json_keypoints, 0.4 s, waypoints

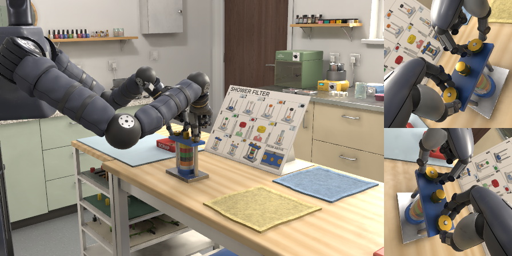R 578 -48 1002, 0 1 -100, 27 96 1, 22, tips 10 28 124, 24 65 125, 6 66 124, -10 42 57, -22 42 51. L 531 52 1001, 0 0 -100, -98 19 0, 23, tips 19 -28 125, 23 -67 125, 6 -66 125, -11 -42 56, -22 -41 51. Base. Camera 290 -1450 1370, 19 96 -23, 98 -20 -2
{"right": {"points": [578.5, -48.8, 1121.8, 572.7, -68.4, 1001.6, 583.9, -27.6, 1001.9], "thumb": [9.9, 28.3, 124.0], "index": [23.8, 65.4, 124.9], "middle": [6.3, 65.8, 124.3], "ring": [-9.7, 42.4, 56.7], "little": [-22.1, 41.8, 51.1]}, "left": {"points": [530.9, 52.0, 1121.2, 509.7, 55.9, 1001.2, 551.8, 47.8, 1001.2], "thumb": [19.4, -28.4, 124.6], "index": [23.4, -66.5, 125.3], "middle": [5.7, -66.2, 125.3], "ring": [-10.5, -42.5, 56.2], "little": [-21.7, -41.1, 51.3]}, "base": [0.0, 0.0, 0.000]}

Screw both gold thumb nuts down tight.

{"right": {"points": [576.0, -54.6, 1168.0, 567.4, -80.3, 1048.1, 583.8, -29.2, 1047.9], "thumb": [11.4, 21.2, 123.9], "index": [23.8, 71.3, 124.7], "middle": [6.2, 71.4, 124.1], "ring": [-9.7, 40.5, 60.1], "little": [-22.2, 41.8, 52.8]}, "left": {"points": [526.1, 58.5, 1165.8, 499.1, 64.2, 1045.9, 552.6, 52.3, 1045.8], "thumb": [17.7, -20.9, 124.5], "index": [23.4, -71.2, 125.2], "middle": [5.8, -72.2, 125.2], "ring": [-10.5, -42.5, 59.2], "little": [-21.7, -41.1, 53.3]}, "base": [0.1, 0.0, 0.000]}
